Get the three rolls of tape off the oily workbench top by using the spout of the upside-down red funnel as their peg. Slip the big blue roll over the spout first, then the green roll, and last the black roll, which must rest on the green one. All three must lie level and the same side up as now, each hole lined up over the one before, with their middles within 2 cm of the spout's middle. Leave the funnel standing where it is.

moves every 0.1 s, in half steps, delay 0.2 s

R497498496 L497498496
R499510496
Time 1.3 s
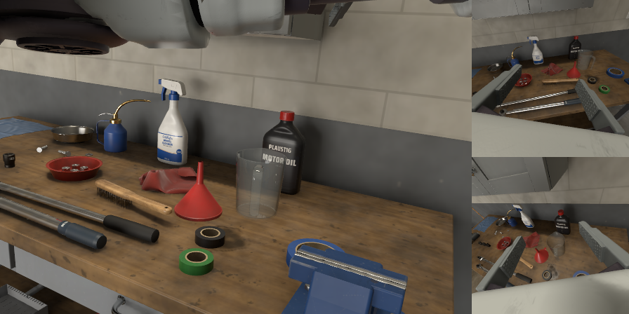C516 R526488424499537593600500501104e559479311 L390515409556521580573532440104e307537328

R504532497498504500494
R508560499494508501500
R512586500488512504490
R514608500485514505500
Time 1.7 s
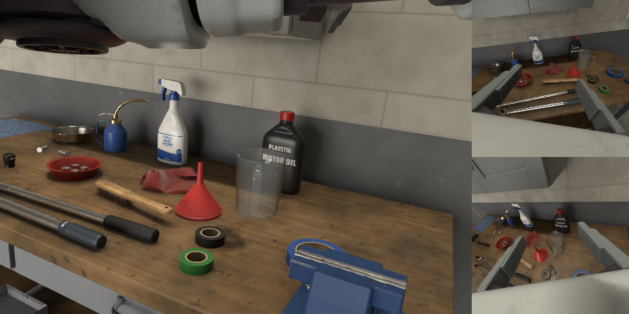C516 R527494425501539592600500498098e559480310 L390515409556521580573532440104e307537328

R516616497483518505486
R516618497483520505500
R514618498481522505483e505506554
R514620498479524505500e503508568
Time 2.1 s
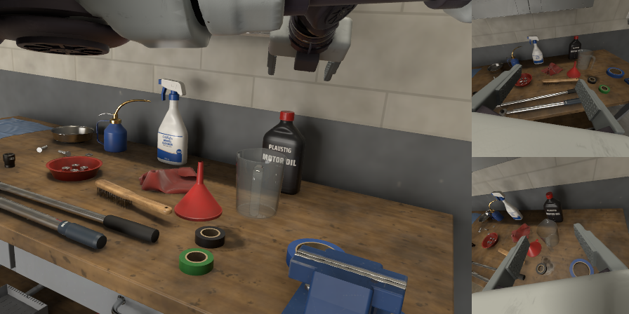C516 R530516425510549587599503487079e560480313 L390515409556521580573532440104e307537328

R514620498477524506483e500508577
R516622497477524506500 L500500498
R514618498477524506486
R514618496477524506500
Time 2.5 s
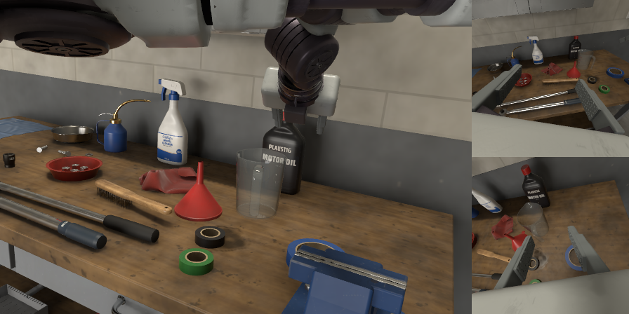C516 R533540425521562576595504471058e560482326 L390515409556521580573532440104e307537328

R512618496479522505489
R510618496481520505500
R509616494483520505500
R507610495484516503500
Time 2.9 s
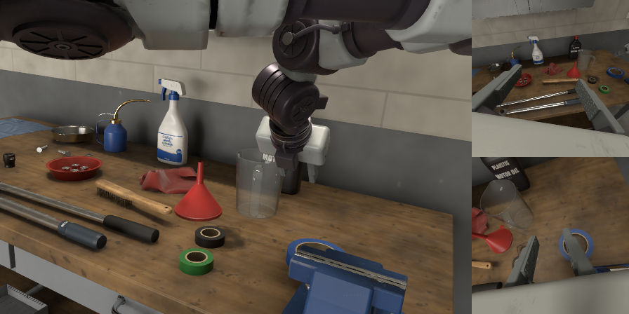C516 R536564426528573562590503456042e558486341 L390515410556521580573532440104e307537328

R507604495486514502500
R503586495
R501560496496504503500
R501532496
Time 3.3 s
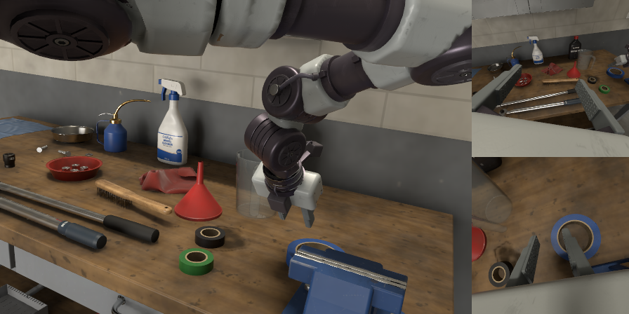C516 R537585425532579552585500447042e554493352 L390515410556521580573532440104e307537328

R499512496500500500500
hold
hold
hold
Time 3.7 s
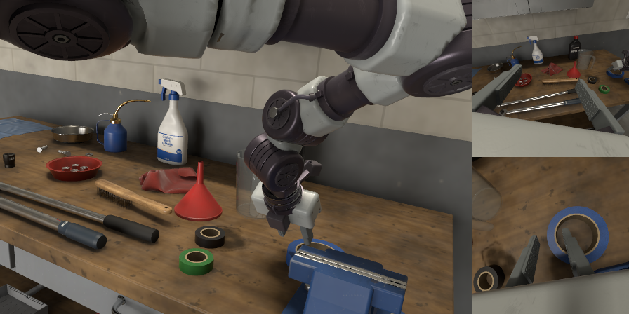C516 R537590425532580551585500447042e554495353 L390515409556521580573532440104e307537328

hold
hold
R499496496
R497494496
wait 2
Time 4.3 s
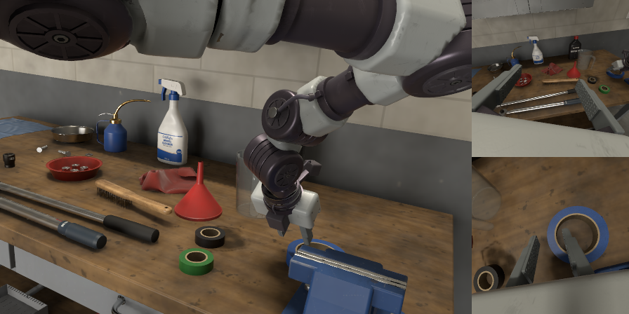C516 R537590425532580551585500447042e554495353 L390515409556521580573532440104e307537328

hold
R503510504
R506520509
R505526507
R500524502500500500460
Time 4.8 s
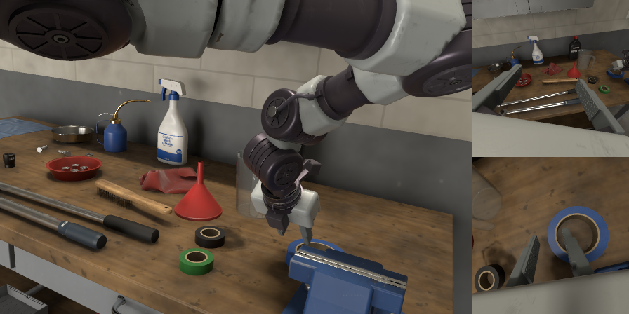C516 R537590425532580551585500447042e553495354 L390515409556521580573532440104e307537328

R500516498500500500460
R499506496502500500460
R499500496502500500464
hold
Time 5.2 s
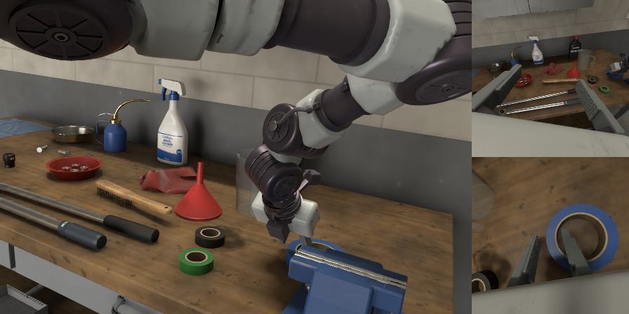C516 R538595427532580551585500447032e553497355 L390515410556521580573532440104e307537328

hold
hold
hold
hold
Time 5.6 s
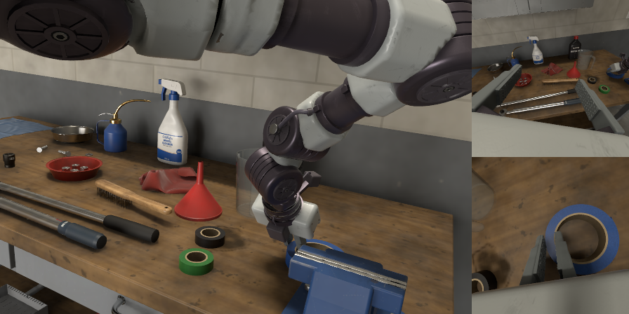C516 R538595427532579552585500447017e553497355 L390515409556521580573532440104e307537328

R493476497
R488452498
R478420500500496500500
R465402499500492500500
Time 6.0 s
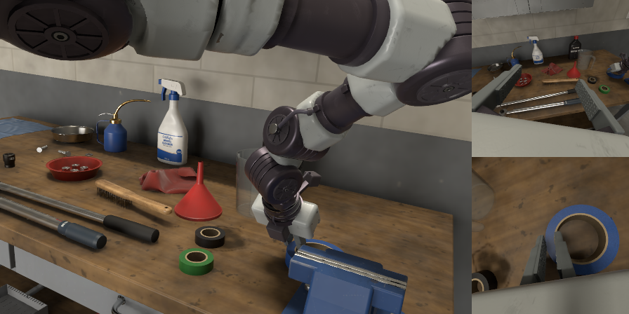C516 R538595427532579552585500447016e553497355 L390515410556521580573532440104e307537328

R450392504500488500500
R436396508500486500500
R421406515500482498500
R408422519500480498500
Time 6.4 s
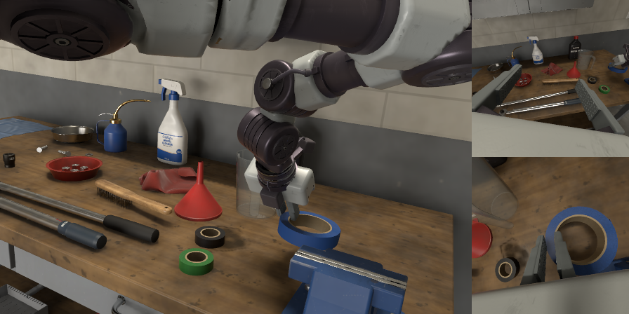C516 R530575427528579554588501452016e554492354 L390515409556521580573532440104e307537328

R402446522498480498500e460504579
R403466524500482500500e455484582
R402478530500482500500e449472583
R399486539500478498500e440466583
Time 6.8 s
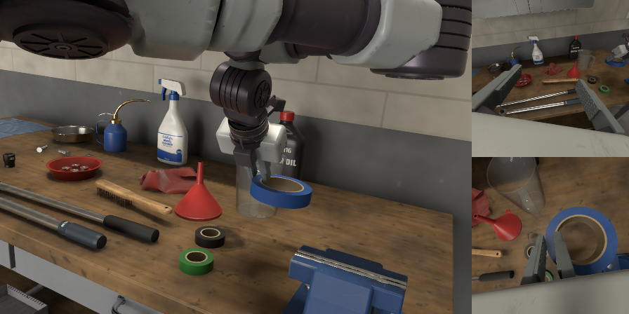C516 R513562431521580556593501464016e547492367 L390515410556521580573532440104e307537328

R395494551500476498500e434462580
R400496571500476500500e436466569
R412498585500476502500e446484555
R426498595500476502500
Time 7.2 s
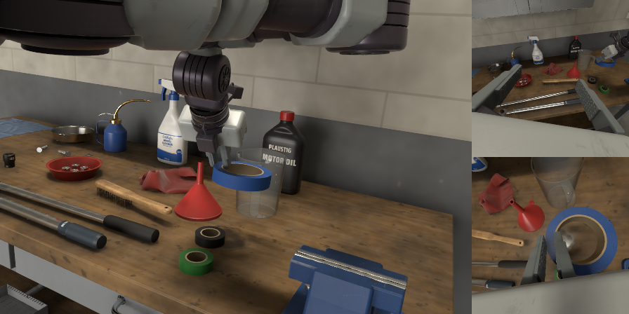C516 R493560440514580559597500478016e535485382 L390515409556521580573532440104e307537328

R437498601502478500500
R446498602502482500500
R454498591502486502500
R468498568500490502500
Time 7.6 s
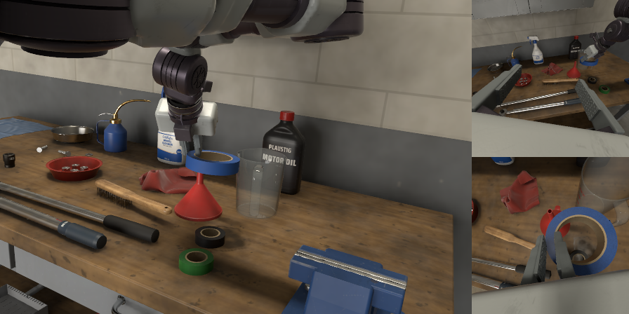C516 R480561460505580560600500492016e526485390 L390515410556521580573532440104e307537328

R482498541
R493496517
hold
R501496496502500500500
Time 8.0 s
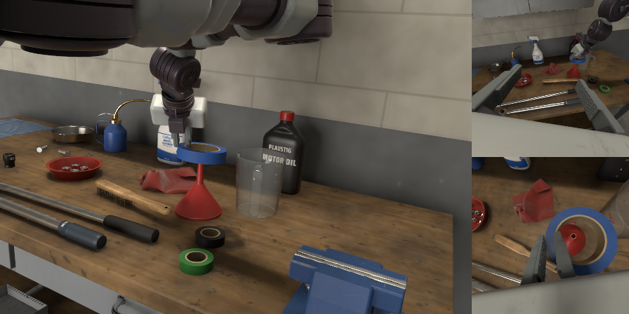C516 R474561473501580560600500498015e520486394 L389515410556521580573532440104e307537328

hold
R500498498
hold
R498500498
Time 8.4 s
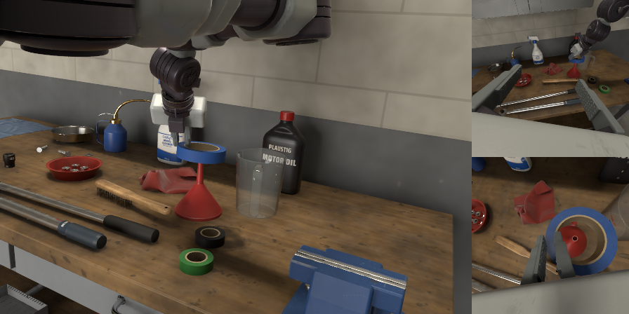C516 R474561473501580560600500498015e521486394 L390515409556521580573532440104e307537328

R500516500502500498500
R500536502503500495500
R500562502505500493500
R498578500509500492500
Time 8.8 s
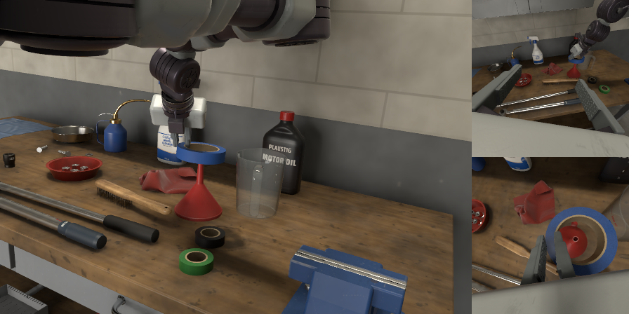C516 R474563473501579561600499498015e520488395 L390515409556521580573532440104e307537328

R499586496507500493500
R499582494505500495500
R499560496
R499542496
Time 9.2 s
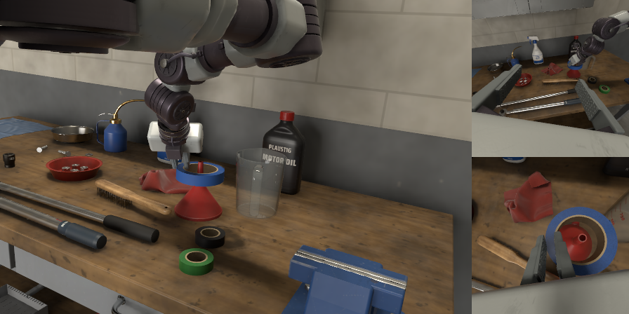C516 R474578474505577564600495498015e517497396 L390515410556521580573532440104e307537328

R497518496
R499508494500500500510
R497498496500500500506
R500498498
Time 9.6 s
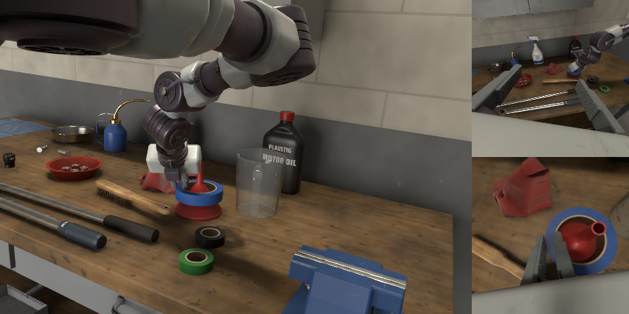C516 R474587474506576564600495498015e516500396 L390515409556521580573532440104e307537328

hold
R500498498
hold
hold
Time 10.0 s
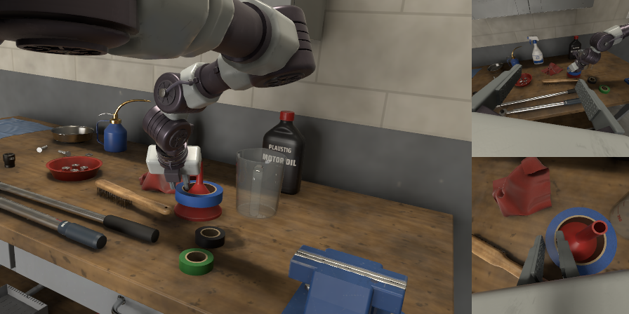C516 R474587474506576564600494498022e516500396 L390515409556521580573532440104e307537328

R499480494
R499464484
R503454457
R510462425500502500503e534474482
R521474403498506502500
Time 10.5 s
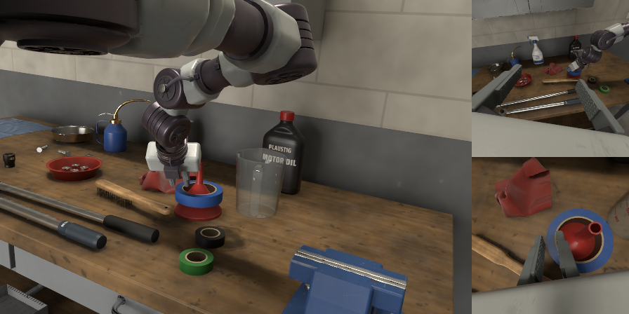C516 R474583473505576564600495498022e517499396 L390515410556521580573532440104e307537328

R527488392496510503516
R530500388494512503500
R533504389494512503526
R532510387494512503500
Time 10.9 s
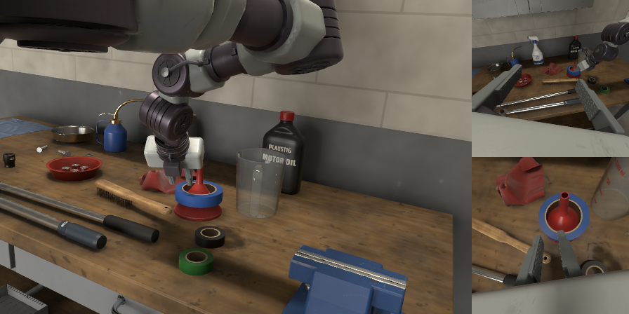C516 R478578453507577563600496494033e527495389 L390515409556521580573532440104e307537328

R532514387494512503526
R532520387494512503500e514504488
R533526389494512503514
R530534398496510503500
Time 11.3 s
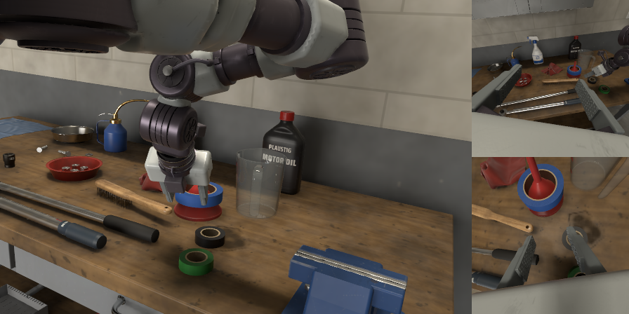C516 R483580435509579560599498487062e531496385 L390515410556521580573532440104e307537328

R524540411496508503500
R519538432
R511530456
R506516477500502498500
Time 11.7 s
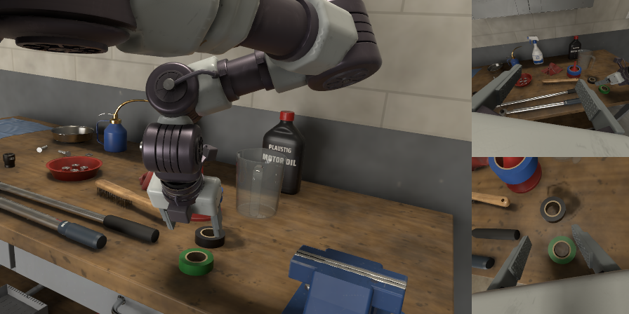C516 R489587414511581558598501480076e534500382 L390515409556521580573532440104e307537328

hold
R498498498
hold
hold
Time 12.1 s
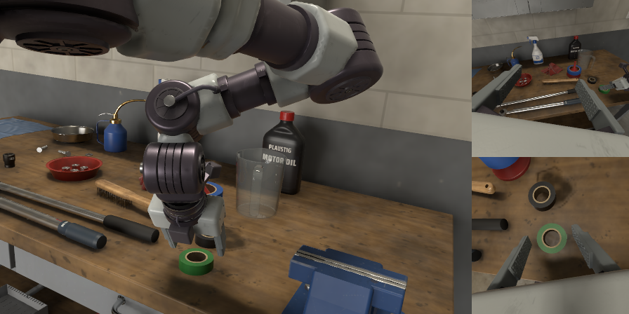C516 R490590410512581557598500480076e533502382 L390515410556521580573532440104e307537328

hold
hold
R499514504498500500500
R499528508
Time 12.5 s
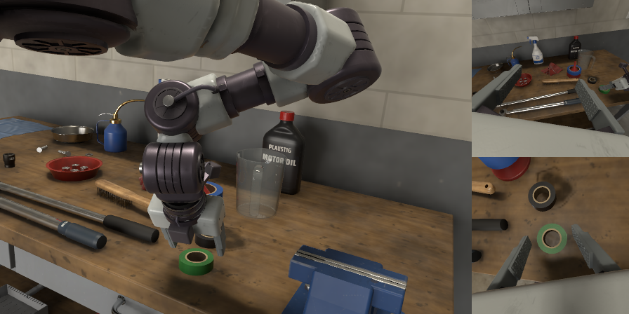C516 R490590410512581557598500479076e534502382 L390515409556521580573532440104e307537328

R499534508
R498526502500500502465
R498516498
R497506496
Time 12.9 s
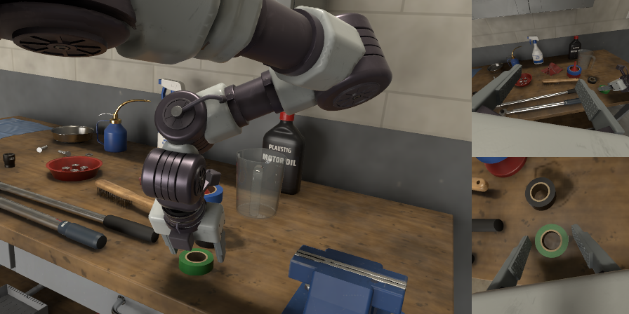C516 R491595411512582556598500479076e537505378 L390515409556521580573532440104e307537328

hold
R498498498
hold
hold
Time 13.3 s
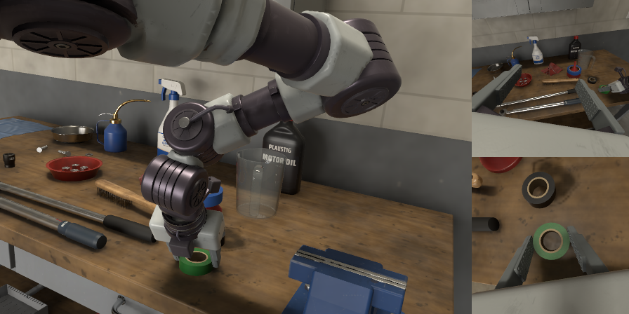C516 R491597411512582556598500479061e538505376 L390515409556521580573532440104e307537328

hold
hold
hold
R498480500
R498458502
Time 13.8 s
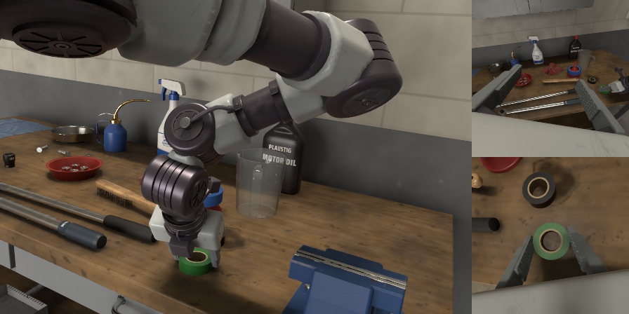C516 R490597411512582556598500479060e538505376 L390515409556521580573532440104e307537328

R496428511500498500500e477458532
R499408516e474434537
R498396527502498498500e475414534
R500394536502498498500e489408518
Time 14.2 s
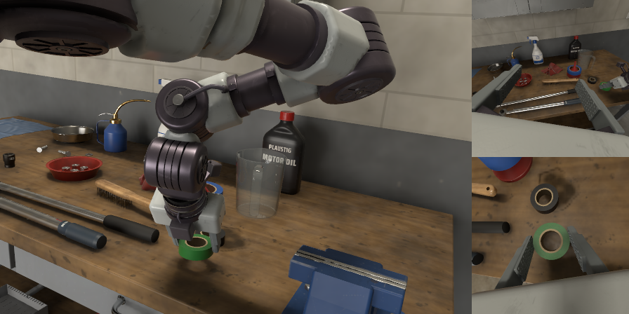C516 R490585413510582556598501481062e536498380 L390515410556521580573532440104e307537328

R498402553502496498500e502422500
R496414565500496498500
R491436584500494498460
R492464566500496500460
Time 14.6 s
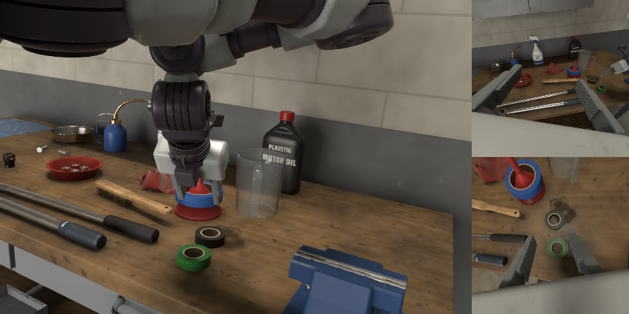C516 R490569421510581557598500483051e535485381 L389515409556521580573532440104e307537328

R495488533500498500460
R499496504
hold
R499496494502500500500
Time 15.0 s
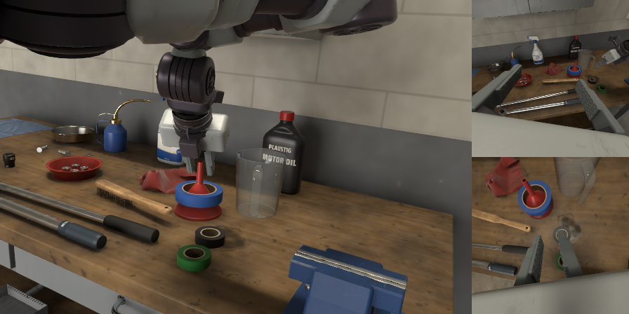C516 R489562432509582557599500485018e536481380 L390515410556521580573532440104e307537328

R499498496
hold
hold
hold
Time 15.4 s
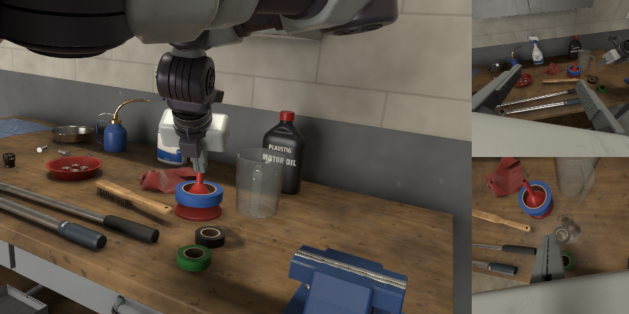C516 R489562432509581557599500485000e536482380 L390515409556521580573532440104e307537328

R500508486
R499522472500500500525
R499544456500502500500
R500558447500504500540
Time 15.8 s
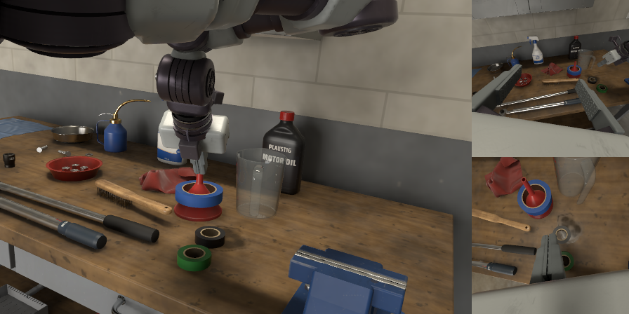C516 R489564430509582557599500485001e537483380 L390515409556521580573532440104e307537328

R498572439500504500540
R501576441502504500540
R500574447502502500540
R499566458500502500540
